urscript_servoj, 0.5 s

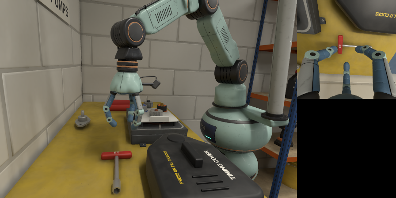R joints -27 37 80 -3 57 -37, 510 267 987, 0 1 -100, 42 91 1, 54, tips 0 -35 147, 30 17 147, -30 17 146. Torso joints 296. Base. Camera 542 748 1161, -19 -96 -21, -98 19 5
servoj([-0.4734, 0.6424, 1.3986, -0.0472, 0.9982, -0.6432])
rq_move(159)
set_thumb([0.000, -0.035, 0.147])
set_index([0.030, 0.017, 0.147])
set_middle([-0.030, 0.017, 0.146])
set_torso([0.296])
set_base([0.000, 0.000, 0.0000])

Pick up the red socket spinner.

servoj([-0.4293, 0.7484, 1.3576, -0.0577, 0.9294, -1.0959])
set_index([0.030, 0.018, 0.147])
set_middle([-0.031, 0.017, 0.147])
set_base([0.000, 0.000, 0.0001])
